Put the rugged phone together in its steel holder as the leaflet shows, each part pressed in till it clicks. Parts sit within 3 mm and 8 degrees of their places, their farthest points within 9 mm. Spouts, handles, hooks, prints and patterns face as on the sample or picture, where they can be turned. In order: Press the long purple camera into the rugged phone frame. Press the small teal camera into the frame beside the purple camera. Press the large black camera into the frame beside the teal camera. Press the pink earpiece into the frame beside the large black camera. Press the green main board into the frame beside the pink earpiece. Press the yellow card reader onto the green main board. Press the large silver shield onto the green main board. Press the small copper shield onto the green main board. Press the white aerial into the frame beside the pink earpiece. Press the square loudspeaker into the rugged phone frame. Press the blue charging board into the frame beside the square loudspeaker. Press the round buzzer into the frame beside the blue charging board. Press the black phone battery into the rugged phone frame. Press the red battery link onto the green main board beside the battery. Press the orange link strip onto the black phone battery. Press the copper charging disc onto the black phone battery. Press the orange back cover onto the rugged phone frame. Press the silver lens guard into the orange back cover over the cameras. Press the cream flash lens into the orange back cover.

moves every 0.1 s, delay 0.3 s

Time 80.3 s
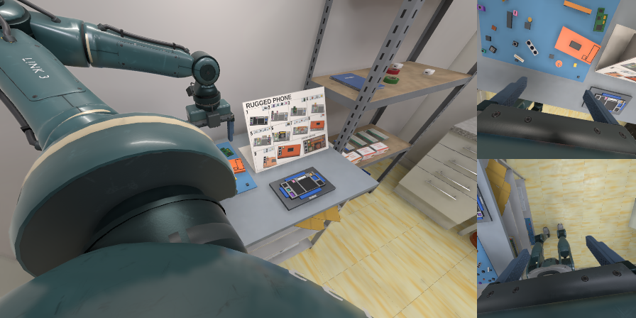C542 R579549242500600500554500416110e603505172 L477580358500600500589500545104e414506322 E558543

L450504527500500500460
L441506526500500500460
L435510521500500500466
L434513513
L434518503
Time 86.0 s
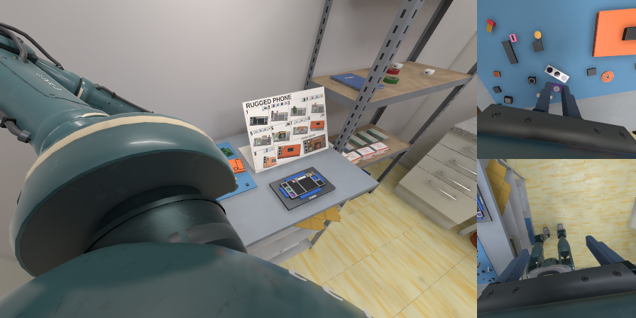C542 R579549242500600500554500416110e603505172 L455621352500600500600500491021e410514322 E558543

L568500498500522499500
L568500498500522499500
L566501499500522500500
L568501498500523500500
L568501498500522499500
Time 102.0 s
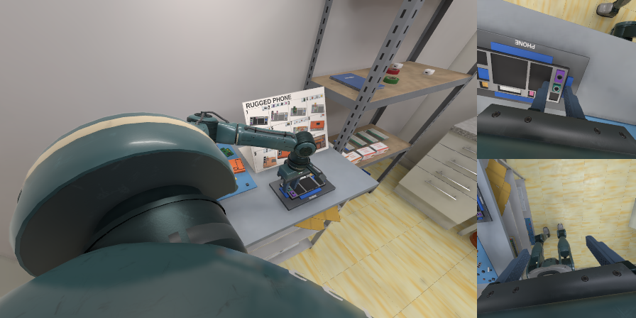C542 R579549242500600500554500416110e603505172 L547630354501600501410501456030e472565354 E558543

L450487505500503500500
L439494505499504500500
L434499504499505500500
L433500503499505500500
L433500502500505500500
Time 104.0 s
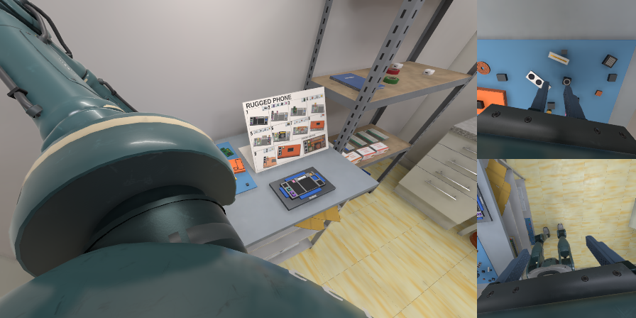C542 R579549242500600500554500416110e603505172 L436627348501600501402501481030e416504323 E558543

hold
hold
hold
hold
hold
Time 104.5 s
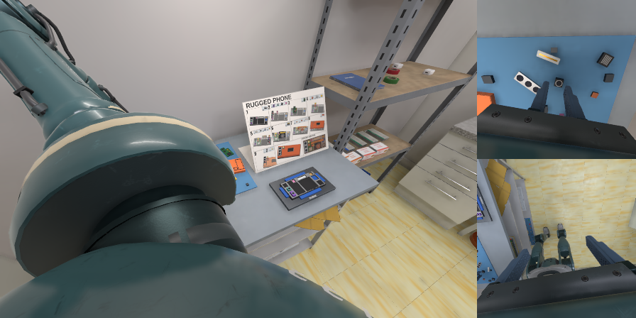C542 R579549242500600500554500416110e603505172 L434629348501600501402501482030e416505324 E558543

L498502498499499500500
L496505497
L497508498
L499510499
L500510500
L500508500
L500505500
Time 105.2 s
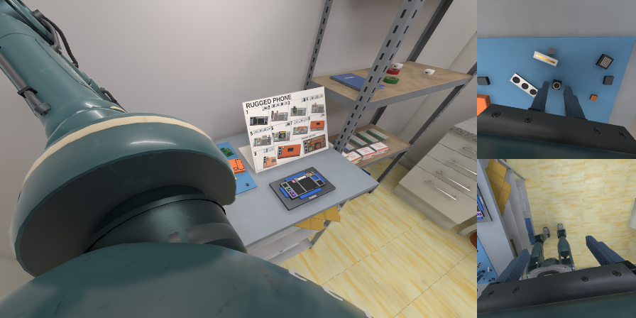C542 R579549242500600500554500416110e603505172 L433632347501600500402501481030e416507326 E558543

L500503500
L500502500
hold
hold
hold
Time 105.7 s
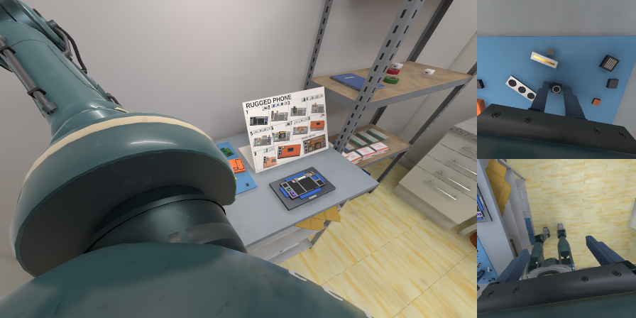C542 R579549242500600500554500416110e603505172 L433635347501600500402501481030e417509328 E558543

L500500500500500500470
hold
hold
hold
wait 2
L500496500
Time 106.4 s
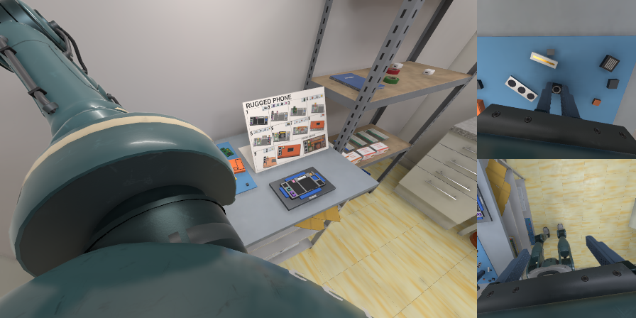C542 R579549242500600500554500416110e603505172 L433635347501600500402501481017e417509328 E558543

L500489500
L507480498
L519472495500499500500
L536472492500498500500e500484488
L552478489500497500500e501495497
L563488488500496500500e502510510
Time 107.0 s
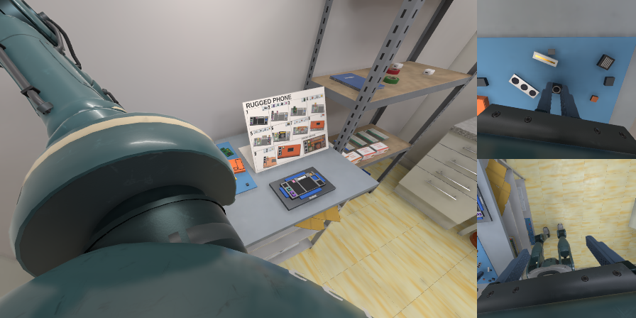C542 R579549242500600500554500416110e603505172 L435629347501600500402501481017e417503324 E558543

L567496490500495500500e504525522
L568500494500495500500e507535531
L569501497500495499500e513544535
L568501500500495499500
L569501503500495500500
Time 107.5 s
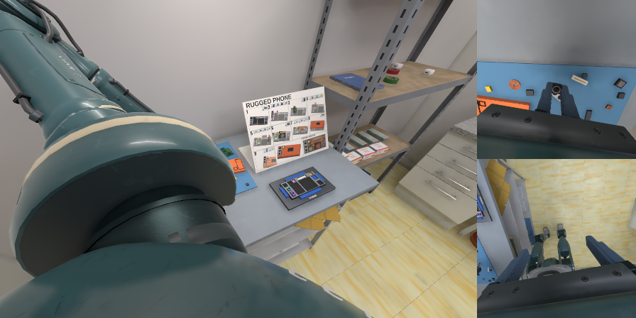C542 R579549242500600500554500416110e603505172 L464621342500600500403500475017e418510331 E558543

L569500507500495500500
L567501510500495500500
L567501513500495500500
L566501516501495500500
L564501520501495499500e553538513
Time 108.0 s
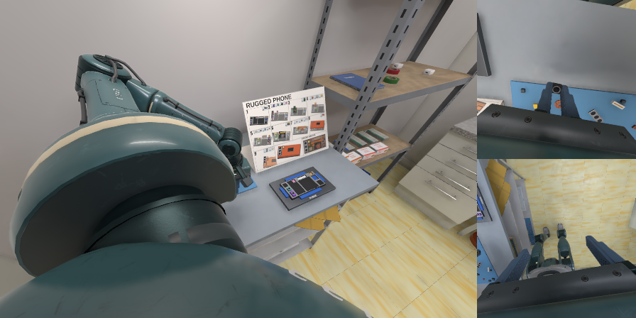C542 R579549242500600500554500416110e603505172 L500621343501600500406501466017e434538349 E558543

L561502522501495499500e553529509
L554505522500496499500e550523505
L544510519500497500500e542518501
L529512514
L515512508
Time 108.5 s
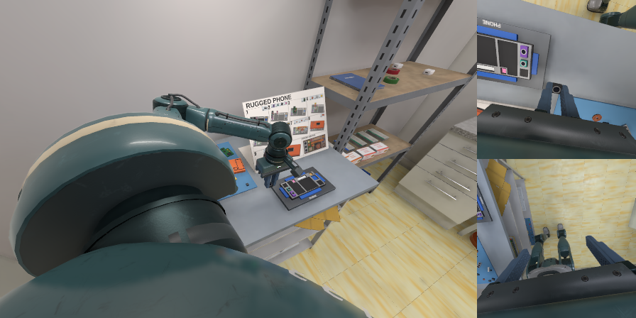C542 R579549242500600500554500416110e603505172 L533621353501600500410501457017e461557355 E558543

L505510504
L502506501
L501503501
hold
hold
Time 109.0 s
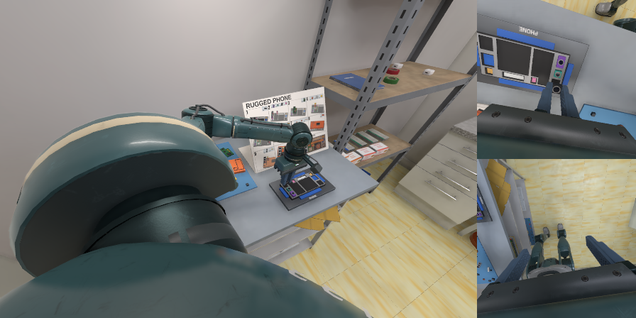C542 R579549242500600500554500416110e603505172 L544627358500600500410500456017e470561355 E558543

hold
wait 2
L500504500501500500500
L500507500
L500508499
L500506500
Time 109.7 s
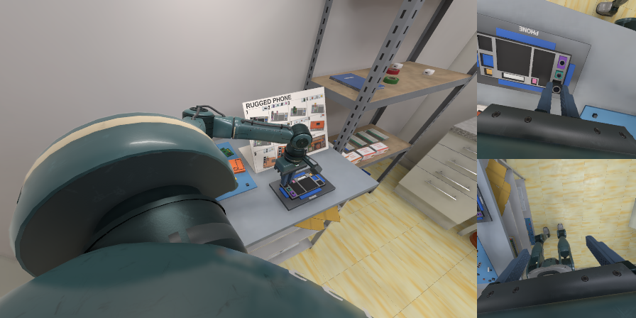C542 R579549242500600500554500416110e603505172 L544627359501600501410501456017e470562355 E558543

L500505500
L500505500
L500507500
L500510500
L500514500
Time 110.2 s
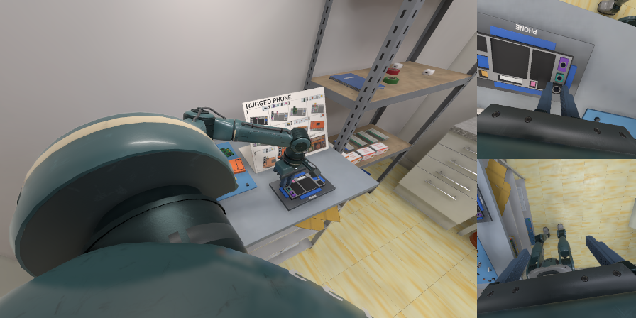C542 R579549242500600500554500416110e603505172 L544631359501600501410501456017e470563355 E558543

L500517499
L500517499
L500516499
L500511499
L500506499
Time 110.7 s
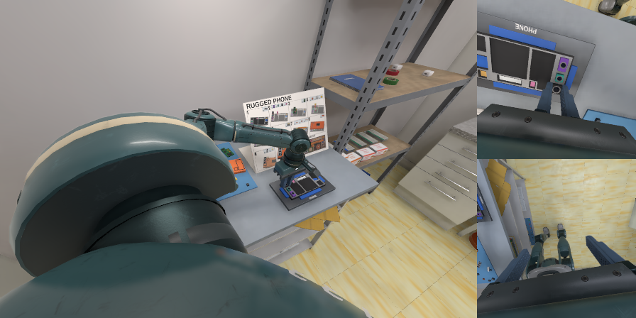C542 R579549242500600500554500416110e604505173 L545631360501600502411502455017e471563355 E558543

L500504499
L500502499
hold
hold
L500501500500501500510
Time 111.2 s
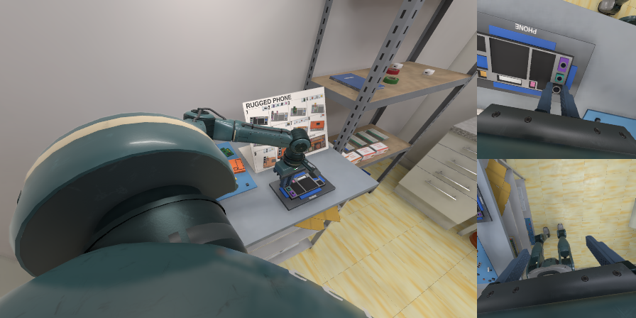C542 R579549242500600500554500416110e603505172 L544631359501600501410501455017e470563354 E558543

L500500500500501500509
hold
L500498500
L500492500
L497486500500499500500
L485481502500497500500
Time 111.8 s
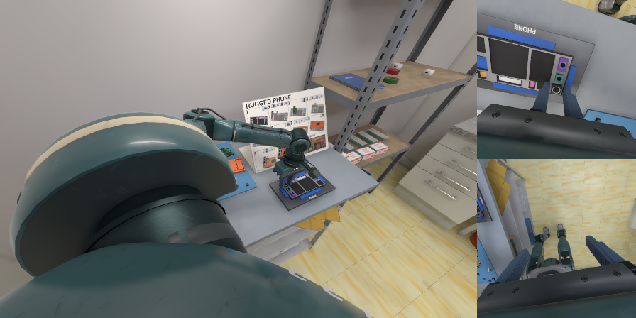C542 R579549242500600500554500416110e603505172 L544631359501600501410501456026e470563354 E558543

L469481503499494500500
L453487505499489500500
L441494506500483500500
L436499506500478500500
L434500506499476500500
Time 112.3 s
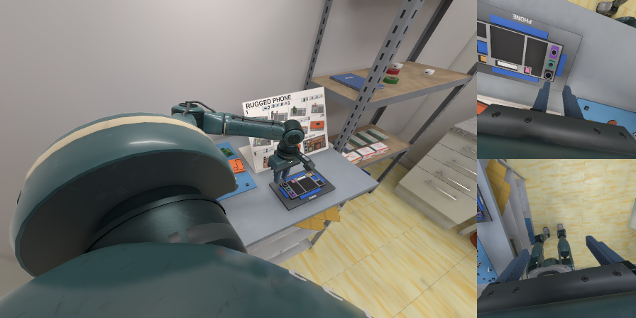C542 R579549242500600500554500416110e603505172 L533623360501600501414501448026e458556355 E558543

L435500506499475501500
L434500507500475501500
L435500506500475500500
L435499507500475500500e470459475
L435499507499475500500
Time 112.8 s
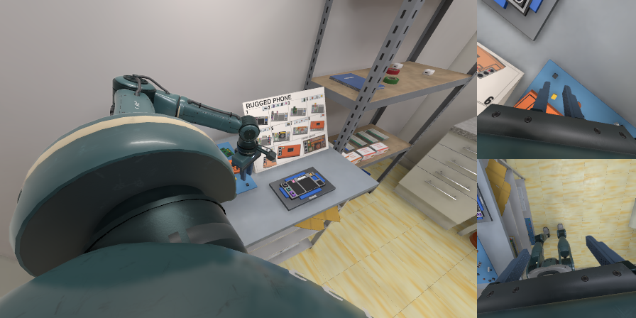C542 R579549242500600500554500416110e603505172 L499622363501600501443501418026e432535348 E558543

L436500507499475500500
L434500506500475501500
L434500506500476501500
L434499506500476500500
L435500507500475500500
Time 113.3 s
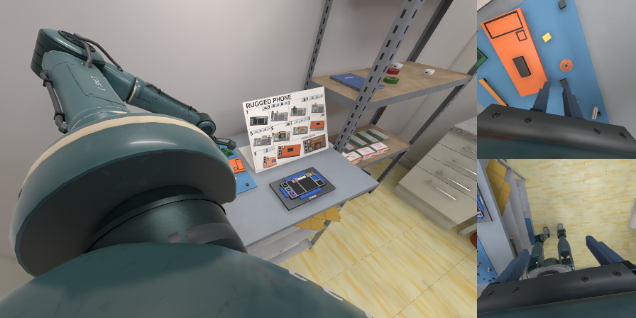C542 R579549242500600500554500416110e603505172 L465622366501600501485501401026e420516335 E558543

L438502506500476500500e488495483
L442506506500478500500e488503487
L452510505500483501500e491507492
L464513503500489501500e495509498
L479512502500494500500
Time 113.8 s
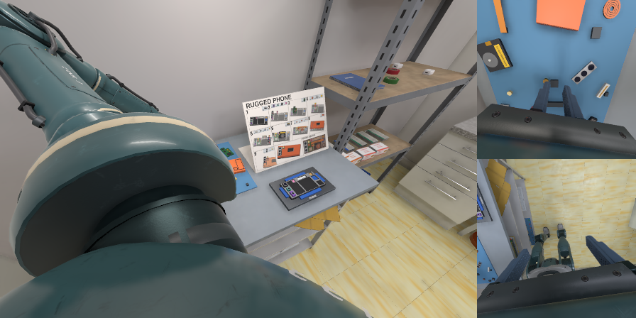C542 R579549242500600500554500416110e603505172 L432624369501600501528500404026e414510325 E558543

L489510501500498500500
L496506501
L498504500
hold
hold
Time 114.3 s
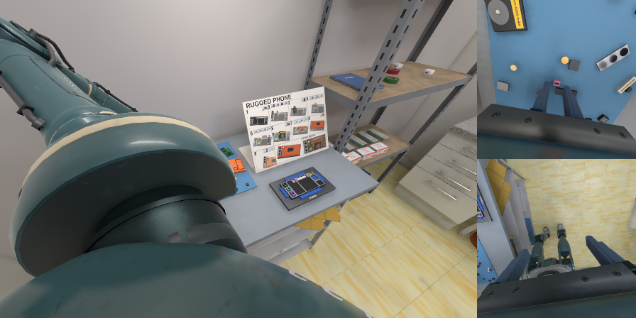C542 R579549242500600500554500416110e603505172 L421629370501600501539500408026e412514325 E558543

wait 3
L502502500
L504505499
L503508499
L501510500
L500509500
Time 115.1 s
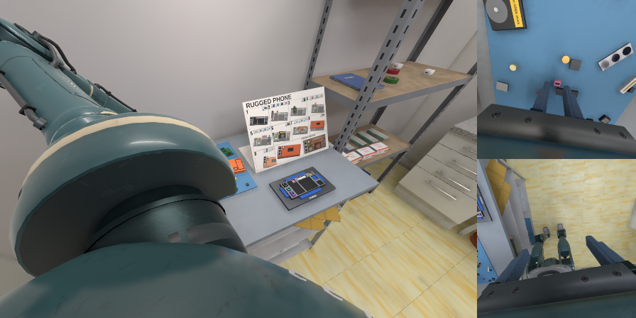C542 R579549242500600500554500416110e603505172 L422630370501600501538500408026e413515326 E558543

L500508500
L500506500
L500504500
hold
hold
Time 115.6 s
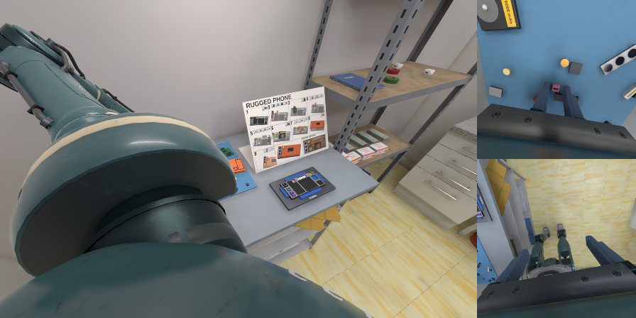C542 R579549242500600500554500416110e603505172 L422634370501600501538500408026e413517328 E558543

hold
L500500500500500501474
hold
L500500500
hold
hold
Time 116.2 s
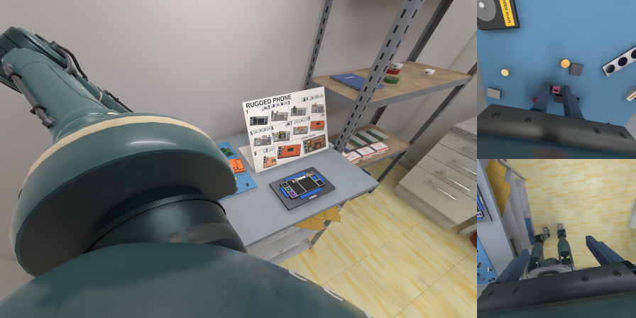C542 R579549242500600500554500416110e603505172 L422635370500600501539501408017e414517329 E558543

hold
L500496500
L500490500
L505482500
L516474500
L531472499
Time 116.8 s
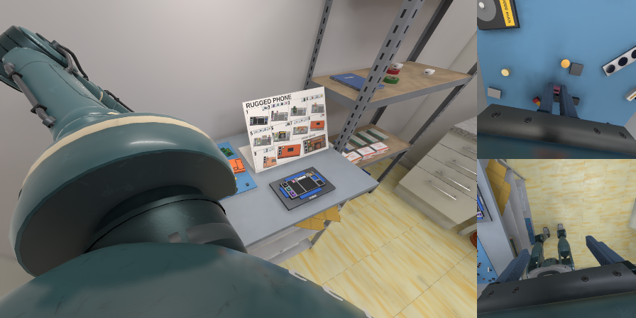C542 R579549242500600500554500416110e603505172 L422634370500600501539501408013e413516328 E558543

L547477498500499499500
L559486498
L564495498499499500500
L565500497499499500500
L566501497
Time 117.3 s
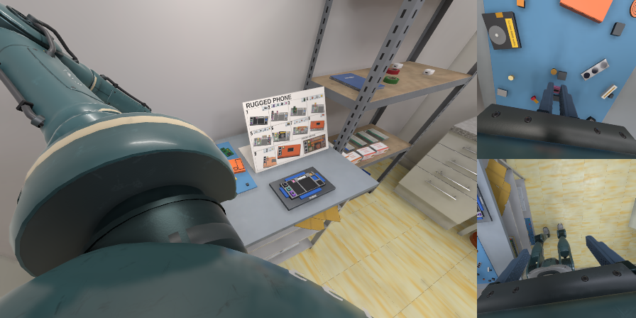C542 R579549242500600500554500416110e603505173 L437622369500600501539501408013e416509327 E558543

L564501498500499499500
L564501498
L565501497500498500500
L565501497
L565501497
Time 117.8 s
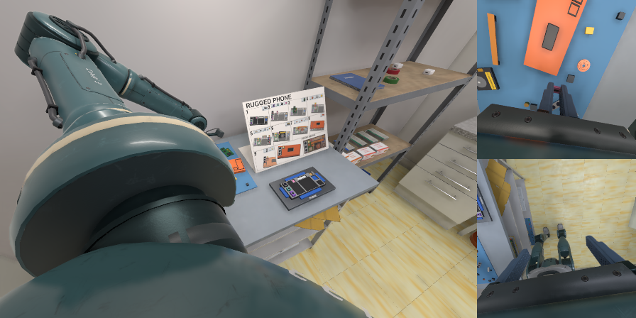C542 R579549242500600500554500416110e603505172 L471621368500600500540500408013e424518339 E558543

L565500498501499499500
L566500498
L565500498
L564501497500499500500e549542512
L564501497
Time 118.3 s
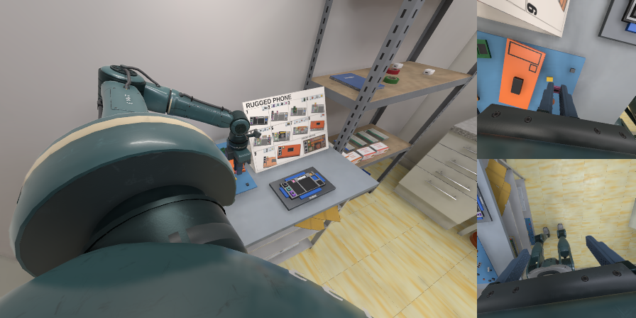C542 R579549242500600500554500416110e603505172 L505621367501600500542500409013e438543351 E558543

L564501497
L560503497500499500500
L553505497
L543509498
L528511499
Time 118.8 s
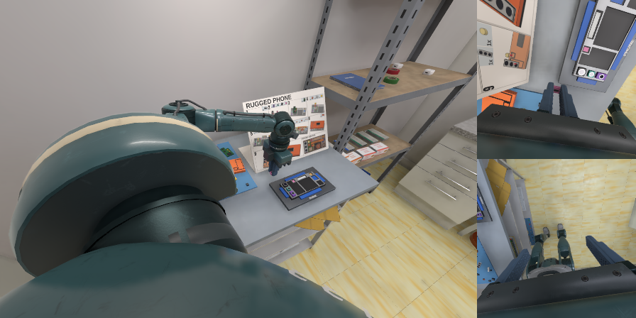C542 R579549242500600500554500416110e603505172 L538621366500600500544500410013e467562355 E558543

L515511499
L506509500501500499500
L502506500
hold
hold
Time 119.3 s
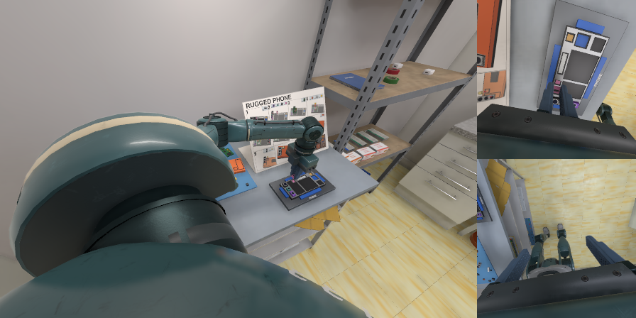C542 R579549242500600500554500416110e603505172 L554626365500600500544500410013e480567352 E558543

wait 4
L500504500
L500507499499500501500
L500508499
L500506499
L500505500
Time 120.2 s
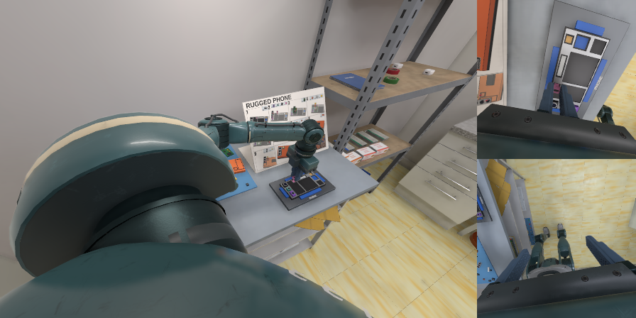C542 R579549242500600500554500416110e603505172 L555628365501600500544500410013e481568352 E558543

L500505500
L500507500
L500510500
L500514500
L499517500
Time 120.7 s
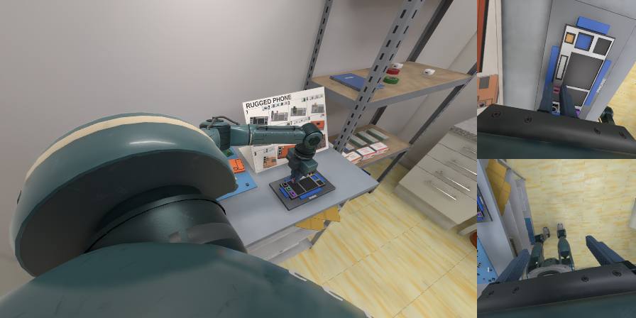C542 R579549242500600500554500416110e603505173 L555630365500600500544500410013e481569352 E558543

L499517500
L499516500
L499511500
L499506500
L499504500
